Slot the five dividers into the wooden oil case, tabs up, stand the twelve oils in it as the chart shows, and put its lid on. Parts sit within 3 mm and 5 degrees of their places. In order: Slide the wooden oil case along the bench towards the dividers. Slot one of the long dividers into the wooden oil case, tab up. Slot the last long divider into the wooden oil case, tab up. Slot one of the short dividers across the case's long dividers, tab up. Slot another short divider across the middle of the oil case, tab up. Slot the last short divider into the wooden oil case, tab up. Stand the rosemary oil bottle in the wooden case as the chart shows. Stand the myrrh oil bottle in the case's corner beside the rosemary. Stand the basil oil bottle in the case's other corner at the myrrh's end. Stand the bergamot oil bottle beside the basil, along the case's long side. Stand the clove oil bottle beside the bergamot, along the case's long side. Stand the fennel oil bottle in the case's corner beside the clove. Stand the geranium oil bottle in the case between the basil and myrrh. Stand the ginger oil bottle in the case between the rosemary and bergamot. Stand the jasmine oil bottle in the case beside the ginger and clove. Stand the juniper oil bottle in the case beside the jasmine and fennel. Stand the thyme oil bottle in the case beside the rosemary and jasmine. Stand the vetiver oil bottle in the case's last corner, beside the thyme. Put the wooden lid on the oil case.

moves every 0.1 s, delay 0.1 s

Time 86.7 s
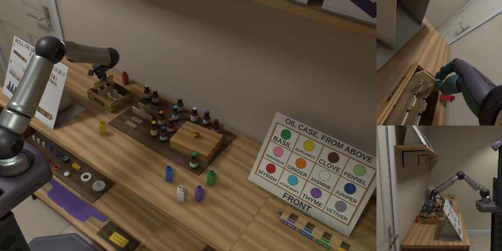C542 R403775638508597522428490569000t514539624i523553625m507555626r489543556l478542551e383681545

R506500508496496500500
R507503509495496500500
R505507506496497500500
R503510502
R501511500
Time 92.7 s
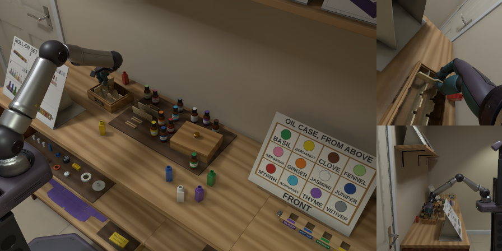C542 R403782638502599514431492572000t515539624i524553625m506555625r489543556l478542551e383687550

R500500499t501511496i498493497
hold
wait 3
R501498498
R501497497500502500500
R501497497500503500500
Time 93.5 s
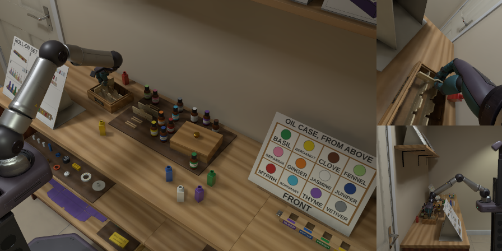C542 R403782638502599514431492572000t515539624i523553625m506555625r489543556l478542551e383687550

R501498497500504500500
hold
hold
R500500499500498500500e505503500
R499501500500496500500
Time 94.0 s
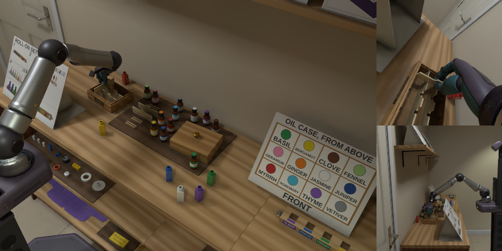C542 R403782638503599513433492574000t515539624i523553625m506555625r489543556l478542551e383686549

hold
R500501500
hold
hold
hold
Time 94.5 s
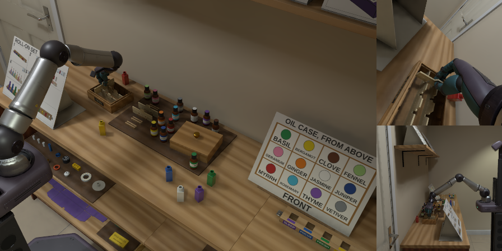C542 R403783638502599513431492572000t515539624i523553625m506555625r489543556l478542551e384687549

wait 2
R500500499
R500502499
R500504498
R500505498
R500505498
R500506499
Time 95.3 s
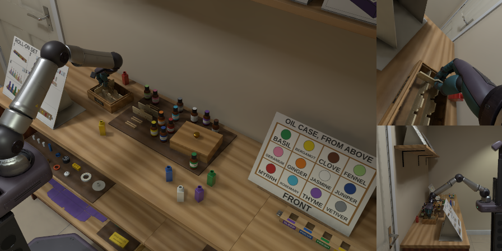C542 R403784638502599513431492572000t515539624i523553625m506555625r489543556l478542551e385688550

R500506499
R501506499
R501506499
R500506498
R500506498
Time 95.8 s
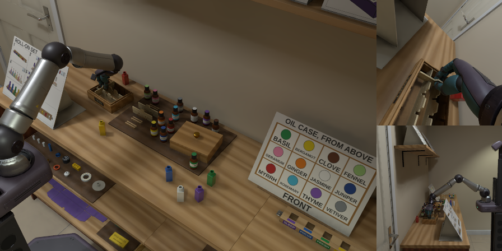C542 R403787638502599513431492572000t515539624i523553625m506555625r489543556l478542551e385690551

R500506498
R500506499
R500506499
R500505499
R500505499
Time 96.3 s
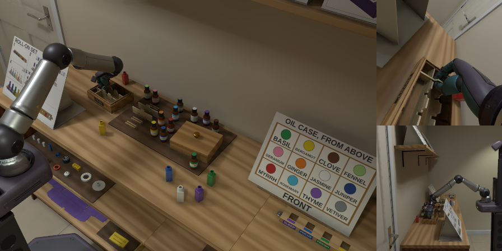C542 R403790638502599513431492572000t515539624i523553625m506555625r489543556l478542551e386691551

R500504498
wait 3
Rt501506498i499497499m500498499
R501499499t501500500i500499500m500499500
Rt500498500i500502500m500502500
R501496499t500496500i500504500m500504500
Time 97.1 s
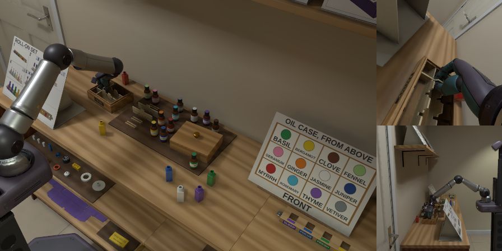C542 R403791638502599513431492572002t515538624i523554626m506556625r489543556l478542551e386692551

R500487498t500496500i500505500m500505500
R501476498501501500500
R508469493501505501500i500503500r500498503l501498502
R517467488500511501500t500499500i500502500r500499503l501497503
R526474483500517502500r500498507l501498505
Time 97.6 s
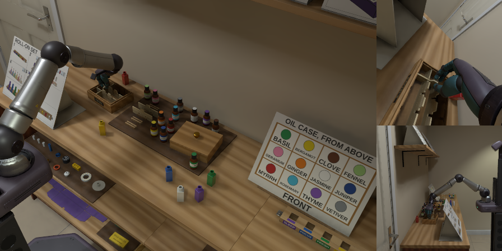C542 R405783637502599514434491575011t515534624i523560625m506560625r490542558l478540553e384686549

R531482480499521502500r500500504
R534489479499523502500r500500503l501500503e504482483
R534492479499524502500r500500502
R535493479500524502500r500500502l500500502
R533493479500524502500r500500502
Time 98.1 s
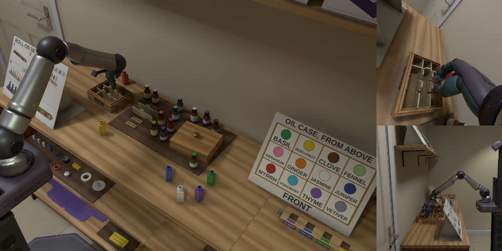C542 R418778629503599512461490592012t515534624i523560626m506561625r490541564l479539558e385679542

R534493479500524502500l500500502
R533493478499524502500r500499501
R533493479499524502500r500499501
R532494479499524502500
R532494480499524501500
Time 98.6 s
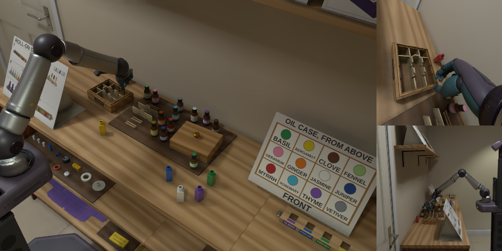C542 R431775620504599510494490599012t515534624i523560626m506561625r490540566l478539560e384674538

R533494479499524501500
R533493480500524502500
R533493479500524502500
R534493479500524502500e496498499
R534494479499524502500e495499502
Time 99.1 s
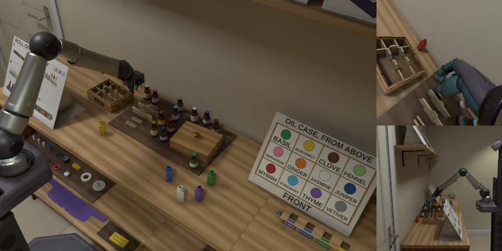C542 R445773612504600508528491596012t515534624i523560626m506561625r490540566l478539560e382672537

R534494478499524502500
R534496478499523501500
R530503481499521501500
R525510484499517501500
R517515489500511501500
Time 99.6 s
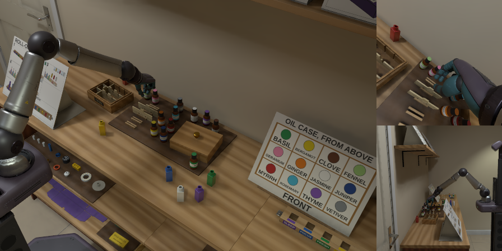C542 R458773604503600505556494583012t515534624i523560626m506561625r490540566l478539560e381673539

R509516494500506500500
R503513497
R500508499
hold
hold
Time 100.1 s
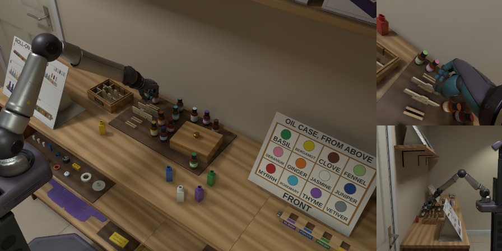C542 R460778603503600505560494579012t515534624i523560626m506561625r490540566l478539560e382676541

R500500498
hold
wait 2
R499508499
R498518499
R498527499
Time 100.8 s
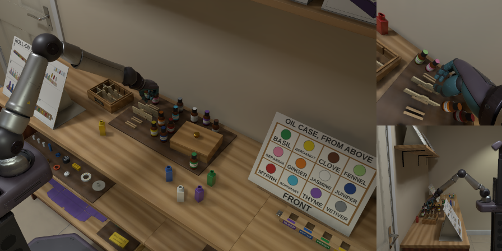C542 R460780603503600505560494579012t515534624i523560626m506561625r490540566l478539560e383676541

R499530499e519512500
R499526499e518511499
R500520499e515509498
R500511499
hold
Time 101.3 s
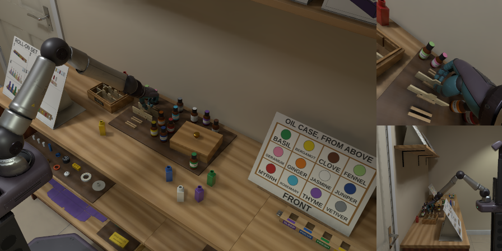C542 R459790603503600505560494579012t515534624i523560626m506561625r490540566l478539560e390680541

hold
hold
hold
Rt500504500i500495500m500495500
hold
Rt500504500i500494500m500495500
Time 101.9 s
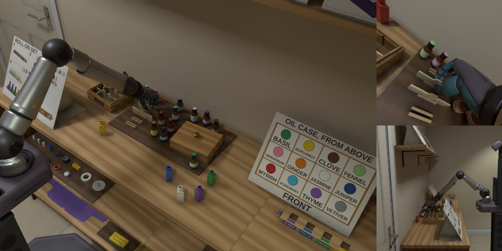C542 R459791603503600505560494579006t515536624i523557626m506557625r490540566l478539560e390680540

Rt500504500i500494500m500495500
Rt500504500m500495500
Rt501502499i500498499m500499499
Rt501507497i499497498m500498498r500500499l500501499
Rt502511495i499495497m499497497r500500497l501500497
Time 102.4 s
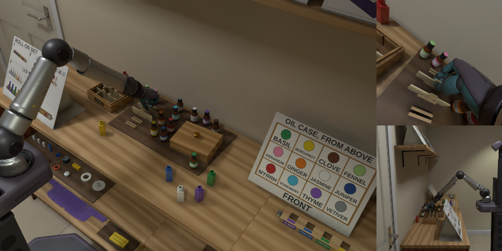C542 R459791603503600505560494579001t515538624i524553626m506554625r490540566l478539559e390680540

R499493499t501511496m499496498l501501497
R499482499m500495498r500500497
R495472502500496500500m500495498r500500497l501501497
R488468506500490500500i498494498
R480471511500483500500r500500497l500500498
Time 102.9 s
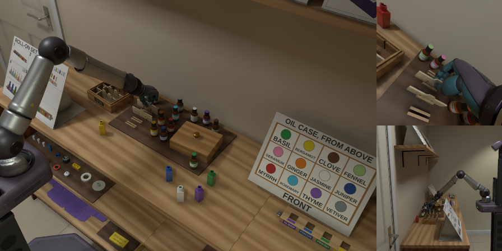C542 R458784604503600505557494582000t515539623i524553625m506554625r490540561l479540555e386677540

R475479514500479500500r500501497l500500498
R473486516500476500500
R472490516500475500500r500501498l500501498
R472491517500475500500
R473491516500475500500e506501497
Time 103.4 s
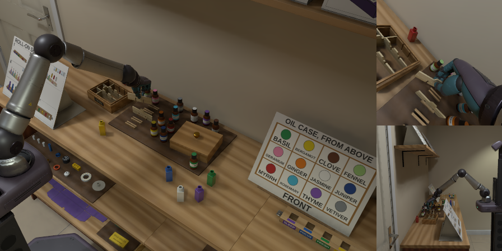C542 R448778611502600506529494596000t515539624i524553625m506554625r490541557l478541552e385675538

R473492516500475501500r500501499l500501499
R474492516500475501500
R473493516500475501500
R473493515501475500500
R472493515501475500500
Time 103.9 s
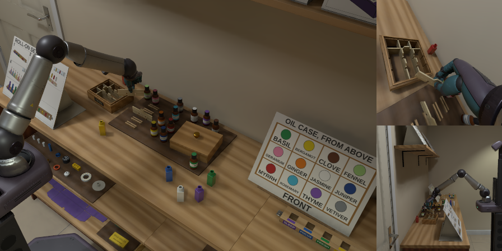C542 R437775618500600505494495600000t515539624i524553625m506554625r490542556l478542551e387676538

R473492515501475500500
R473492516500475500500
R473492516500475501500
R473493516500475501500
R473492516500475500500
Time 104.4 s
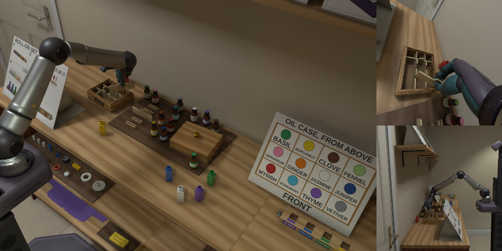C542 R426772625498600505459494591000t515539624i524553625m506554625r490542556l478542551e388680542

R472492516500476500500
R472492517500476500500
R473497516500477500500
R476505514500479500500e505524514
R482512510500485500500
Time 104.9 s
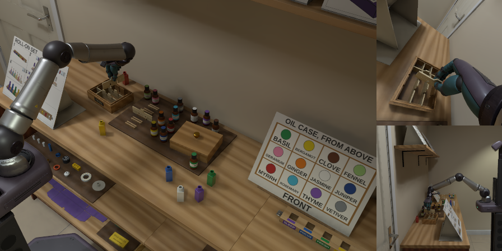C542 R415770632497600504432495573000t515539624i524553625m506554625r490542556l478542551e388688547

R489516505500491501500
R495514501
R499510499
R500505499
hold
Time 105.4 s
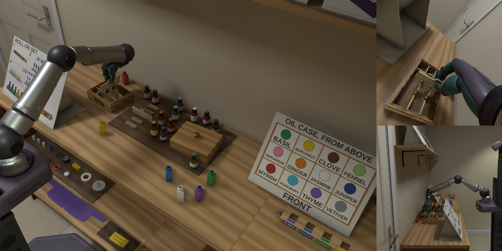C542 R412776634496600504426494567000t515539624i524553625m506554625r490542556l478542551e390692550

hold
hold
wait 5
R498500495502502500500
R496501492504503501500
R496502491504503501500
